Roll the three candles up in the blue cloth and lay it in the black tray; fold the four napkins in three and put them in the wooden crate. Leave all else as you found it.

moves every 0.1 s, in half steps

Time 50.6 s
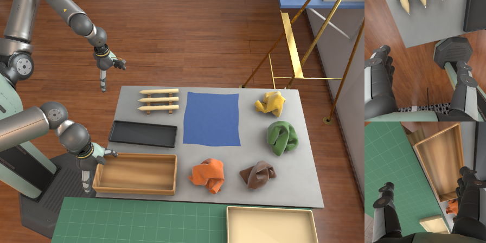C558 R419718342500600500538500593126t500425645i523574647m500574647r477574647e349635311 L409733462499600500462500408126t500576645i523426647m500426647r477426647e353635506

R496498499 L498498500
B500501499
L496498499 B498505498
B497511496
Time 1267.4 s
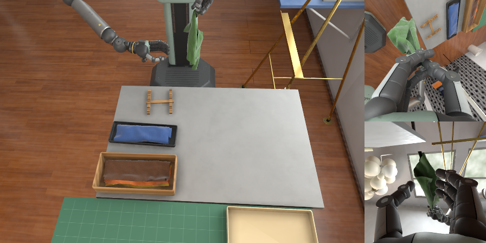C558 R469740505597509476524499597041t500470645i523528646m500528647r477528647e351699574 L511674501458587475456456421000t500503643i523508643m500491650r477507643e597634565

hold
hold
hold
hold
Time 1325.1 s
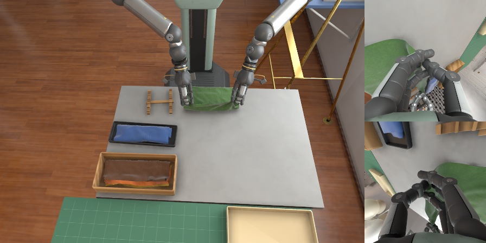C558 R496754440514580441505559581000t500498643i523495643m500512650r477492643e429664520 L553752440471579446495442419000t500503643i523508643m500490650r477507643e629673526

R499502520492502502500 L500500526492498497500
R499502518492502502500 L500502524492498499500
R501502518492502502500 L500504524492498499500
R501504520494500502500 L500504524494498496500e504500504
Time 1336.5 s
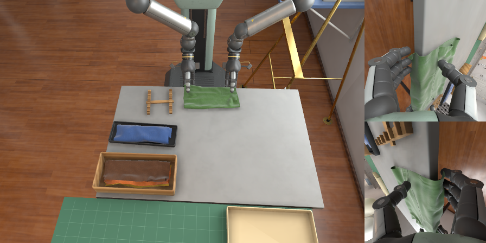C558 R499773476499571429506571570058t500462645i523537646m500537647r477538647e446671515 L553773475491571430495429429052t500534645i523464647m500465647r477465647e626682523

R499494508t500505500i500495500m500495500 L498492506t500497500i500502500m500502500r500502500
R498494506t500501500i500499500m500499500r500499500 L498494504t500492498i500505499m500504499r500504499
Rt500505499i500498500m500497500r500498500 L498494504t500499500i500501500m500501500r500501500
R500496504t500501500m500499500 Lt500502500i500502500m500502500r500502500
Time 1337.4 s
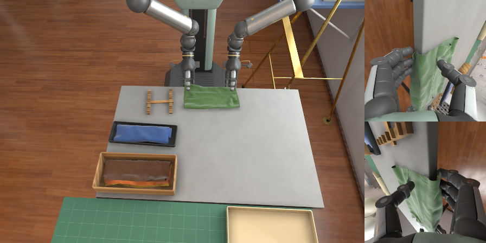C558 R499772477499571429506571571046t500468644i523532647m500532647r477532647e447670515 L553772476491571430495429429048t500534644i523468647m500468646r477468646e626681523

Rr500499500
Rm500499500r500499500 L498498504t500501500
R498496504t500501500i500499500r500499500 L499498508t500502500i500499500m500498500r500498500
R498494504t500505499i500497499m500497499r500497499 L499498510m500499500r500499500
R498492504502498502500t500502500i500497500r500498500 L499498512t500503500i500497500m500497500r500497500
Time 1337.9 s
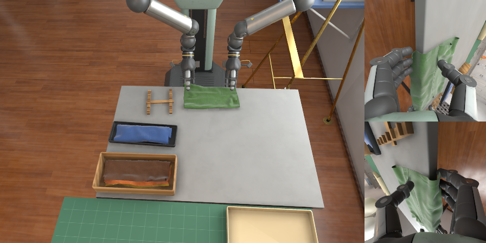C558 R499772477499571429506571571045t500468645i523530647m500531647r477531647e447670515 L553772477491571430495429429050t500535644i523467647m500467646r477467646e626681523

R498492504i500499500m500499500 L499498512t500501500i500499500m500499500r500499500e494494492
R498494506t500505500i500497500m500497500r500497500 L499498512t500504500i500496500m500496500r500496500e492494493
R498494506502500500500t500501500i500498500m500499500r500498500 L499500508t500501500i500499500m500499500r500499500e496498494
R498494506t500504500i500495500m500495500r500495500 L498504504500498500500t500504500i500496500m500496500r500496500e498508496
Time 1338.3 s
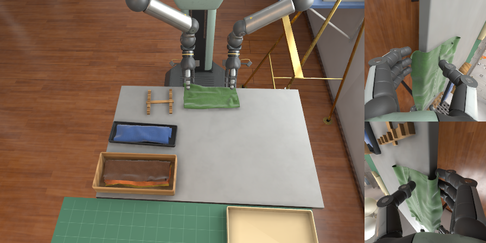C558 R499771478499572430504570572039t500472645i523528647m500528646r477528647e446669515 L553772479491571430495429429055t500537644i523464647m500464646r477464646e625681522

R500492506502500500500t500504500i500495500r500495500 L498506502t500501500i500499500m500499500r500499500e496506496
R499496508i500495500m500496500r500495500 L498510500t500505500i500496500m500496500r500496500e498508498
R498494506502500500500t500504500i500496500m500496500r500495500 L498508498t500501500i500499500m500499500r500499500
R500492506t500504500i500496500m500496500r500496500 L498508498t500504500i500496500m500496500r500496500
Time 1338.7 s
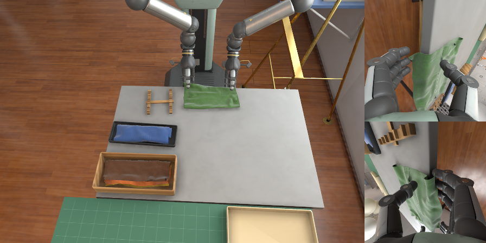C558 R499770479499573431504569573031t500475645i523522647m500524646r477523647e446668516 L553774478492571430496429429061t500540644i523462647m500461646r477462646e625682522

R500494506502500500500t500504500m500496500r500496500 L498508500t500501500i500499500m500499500r500499500
R498496504502500500500t500501500i500499500m500499500r500499500 L498506500t500504500i500496500m500496500r500496500
R498496502502500498500t500506498i500496499m500497499r500497499 L498502500t500507500i500494500m500494500r500494500
Rt500501500i500499500m500499500r500499500 Lt500508500i500492500m500493500r500493500
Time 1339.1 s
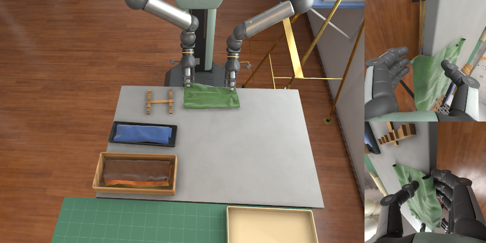C558 R499769479499574432504568574025t500478644i523520647m500521646r477520646e445667516 L553776478492571430496429429065t500542644i523459647m500459646r477459646e625683522

Rt500503500i500498500m500499500r500498500 L498500502
Rt500507498i500496499m500496499r500496499 Li500497500r500497500
Rt500499501i500501500m500499500r500500501
Rt500498501i500501500r500501500
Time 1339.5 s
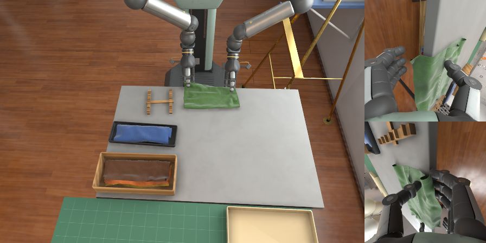C558 R499769479500574433505567574017t500483643i523516646m500518646r477517646e445667516 L553776478492571430496429429077t500549644i523453647m500453646r477453646e625684522

Rm500501501
Rr500501500
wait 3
Rt500499500i500501500
L498496500
Rt500498500i500502500m500501500r500501500 L498496496
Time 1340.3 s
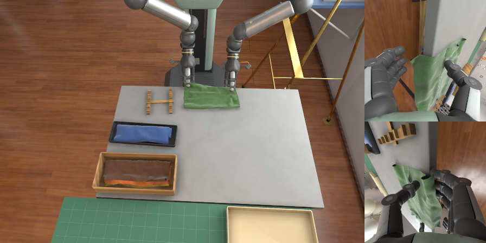C558 R499769479499574433505567574021t500480645i523519646m500519647r477518646e445667516 L553776478492571430496429429078t500549644i523453647m500453646r477453646e625683522

R498496504 L499496492
Rt500498500i500502500m500502500r500502500 L499498490
R500496502r500502500 L499498488
Rt500498500i500502500m500502500r500502500 L497496486m500499500
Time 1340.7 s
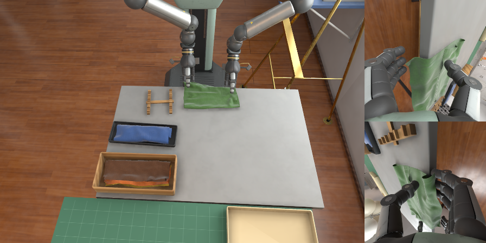C558 R499769480499574433505567574024t500478645i523520646m500520647r477520646e445667516 L553776476492571430496429429078t500549644i523453647m500453646r477453646e625683522

R500496502r500502500 L499496486
R498496502502502500500t500498500i500502500m500502500r500502500 L499496486500502498500
R498496502r500502500 L499496486
Rt500498500i500502500m500502500r500502500 L497496486t500500501i500501500m500501500r500501500
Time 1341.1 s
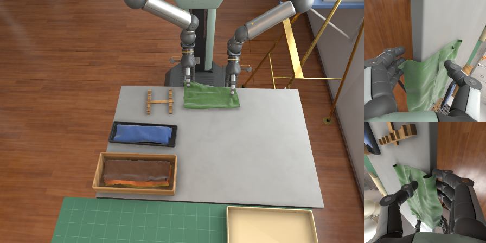C558 R499768480499575433505566575029t500476645i523522646m500522647r477522647e445666516 L553776472492571430495429429078t500549644i523453647m500453646r477453646e625683522

R500496502 L497496490
Rt500498500m500502500r500502500 L500494496t500498500i500502500m500502500r500502500
R500496504i500501500 L500492502t500498500i500501500r500501500
R498496506t500498500i500502500 L498490504t500493500i500503500m500504500r500503500
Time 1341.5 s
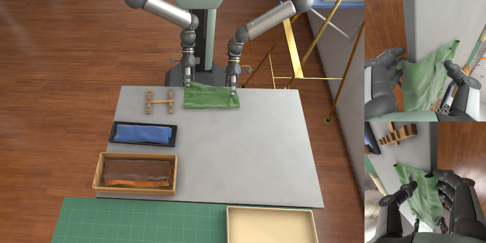C558 R499768480499575433505567574032t500474645i523524646m500524647r477524647e445666516 L553775470492571430495429429076t500548645i523454647m500454646r477454646e625682522

R498498506m500501500r500501500 L498490506t500498500i500503500r500503500
R498498506m500501500 L499492508t500497500i500505500m500505500r500505500
L499494510t500499500i500501500m500501500r500501500
R500498506t500499500i500501500m500501500r500501500 L501496510t500495500i500502500m500503500r500502500
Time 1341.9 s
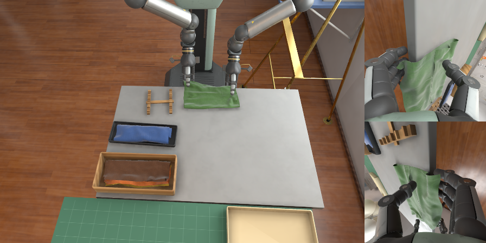C558 R499767480499575433505567574034t500473645i523525646m500525647r477525647e445666516 L553774471492571430495429429069t500545645i523458647m500458646r477458646e626682522

R500498506 L499496510t500499500m500501500
R498498506 L499498510t500496500i500504500m500504500r500504500
L499498510t500496500i500502500m500502500r500502500
R498498504t500499500m500501500r500501500 L501498512t500491499i500504500m500504500r500504500
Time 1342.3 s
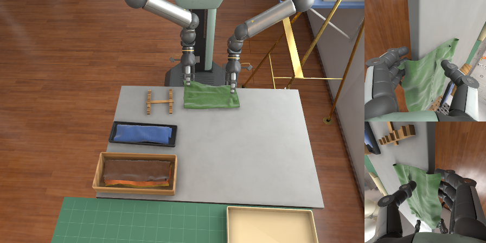C558 R499767481499575433505566575036t500473645i523526646m500526647r477526647e445666516 L553773473492571430495429430063t500541645i523460647m500461646r477460646e626682522

R500498506 L499496512t500498500i500502500
R500498506 L499496510t500498500i500502500
R498498506 L499496510t500493499i500505500m500505500r500505500
R498498506 L499494510t500497500i500503500m500503500r500503500e496494498
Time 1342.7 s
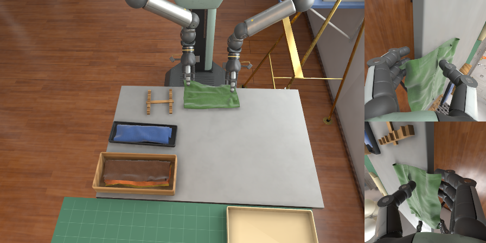C558 R499767482499575433505567574037t500472645i523526646m500527647r477527647e446666516 L553773475492571430495429429055t500537645i523463647m500464646r477463646e626682522

R498498506 L499492510i500501500m500501500r500501500e496494496
R499498508 L499492510t500495500i500503500m500503500r500503500e498498496
R501498508 L499492508t500499500i500501500m500501500r500501500e498496498
R500498506t500501500m500499500r500499500 L501494508t500497500i500505500m500504500r500505500e498494498
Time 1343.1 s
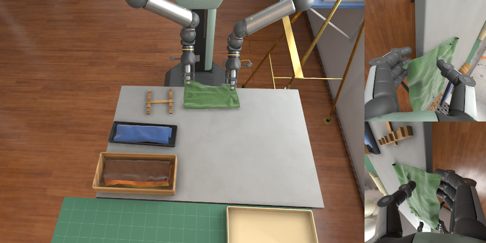C558 R499767483499575433505567574037t500472645i523526646m500527647r477527647e446665516 L553772477492571430495429429048t500532645i523466647m500466646r477466647e625681522

R498500506 L499492508i500505500m500505500r500505500
R498500506 L499492508502500500500t500497500i500505500r500505500
R499498508i500499500 L499492508t500497500i500505500m500505500r500505500
Rt500501500m500499500r500499500 L499492508502500500500t500497500i500502500m500501500r500501500
